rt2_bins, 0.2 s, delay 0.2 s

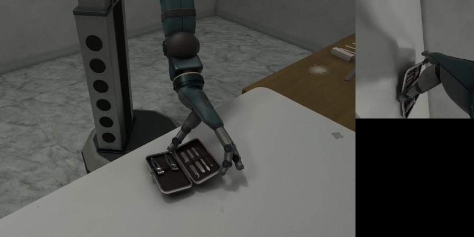R 279 -681 20, -30 -54 -79, 83 -55 6, 96, tips 19 -6 124, 27 144 96, 3 124 115. Camera 275 -1113 451, -5 79 -61, 100 8 3

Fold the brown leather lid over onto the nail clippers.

0 128 129 129 130 129 128 0 126 128 128 128 128 128 128 128 128
